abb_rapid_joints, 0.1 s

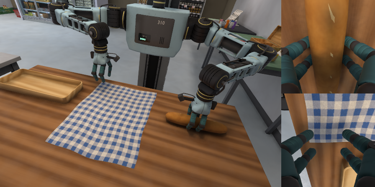R joints 93 66 -97 140 88 -86 73, 322 -192 70, 0 0 -100, 100 1 0, 46, tips 19 -31 131, 19 31 131, -19 31 131, -19 -31 131. L joints 67 66 -76 113 79 -87 48, 431 277 20, 0 0 -100, -100 -3 0, 45, tips 19 31 131, 19 -30 131, -19 -30 131, -19 31 131. Torso joints 620. Base. Camera 891 140 452, -78 -17 -60, -28 96 9
T_ROB_R: MoveAbsJ [92.7,66.5,-96.7,139.8,87.6,-86.2,72.9], vmax, fine, tool0;
T_ROB_R: g_MoveTo 45.8;
T_ROB_R: Set_thumb [18.6,-31.1,130.9];
T_ROB_R: Set_index [18.6,30.9,131.1];
T_ROB_R: Set_middle [-18.6,30.9,131.1];
T_ROB_R: Set_ring [-18.6,-30.5,130.9];
T_ROB_L: MoveAbsJ [67.5,66.1,-76.2,113.2,78.6,-87.2,47.9], vmax, fine, tool0;
T_ROB_L: g_MoveTo 45.2;
T_ROB_L: Set_thumb [18.6,31.0,130.7];
T_ROB_L: Set_index [18.6,-30.4,130.9];
T_ROB_L: Set_middle [-18.6,-30.1,130.9];
T_ROB_L: Set_ring [-18.6,31.3,130.9];
Set_torso [619.8];
Set_base [0.0,0.0,0.0];

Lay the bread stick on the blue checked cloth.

T_ROB_R: g_MoveTo 45.6;
T_ROB_R: Set_thumb [18.6,-31.8,131.3];
T_ROB_R: Set_index [18.6,31.2,131.3];
T_ROB_R: Set_middle [-18.6,31.2,131.3];
T_ROB_R: Set_ring [-18.6,-31.4,131.1];
T_ROB_L: MoveAbsJ [69.0,66.0,-75.3,113.8,80.1,-89.3,48.6], vmax, fine, tool0;
T_ROB_L: g_MoveTo 28.4;
T_ROB_L: Set_thumb [18.6,24.7,129.8];
T_ROB_L: Set_index [18.6,-19.8,129.1];
T_ROB_L: Set_middle [-18.6,-19.0,128.7];
T_ROB_L: Set_ring [-18.6,19.5,128.7];
Set_base [0.0,0.1,0.0];
